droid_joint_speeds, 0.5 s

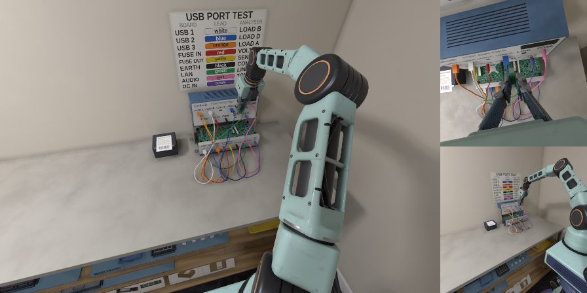R joints 37 49 40 64 -26 54 -9, 731 -163 1099, 40 6 -92, 11 -99 -2, 14. Torso joints 412. Base. Camera 1 115 1555, 72 -18 -67, -24 -97 0

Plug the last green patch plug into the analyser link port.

[-0.13, 0.24, -0.12, -0.37, -0.04, 0.07, 0.05, 1.00, 0.000, 0.000, 0.000, 0.000]
